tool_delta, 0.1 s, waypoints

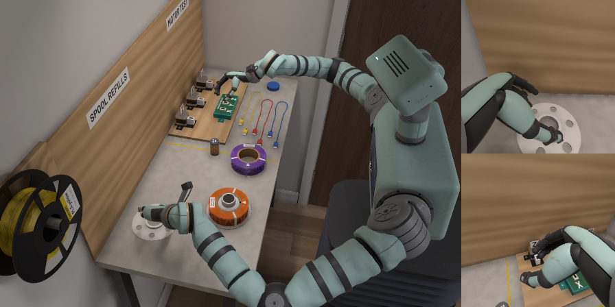R -28 787 1132, -56 71 -43, -61 0 79, 34, tips 12 15 105, 18 62 105, 4 63 105. L -211 894 723, -9 70 71, 99 0 13, 48, tips 13 2 104, 13 -81 105, 5 -37 63. Base. Camera 1839, 0 68 73, 100 0 0

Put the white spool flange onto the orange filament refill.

R500500500500500500501t500499499i500499500m500500500 L492487494501500499501t500501500i500500500m500500499 B500500500
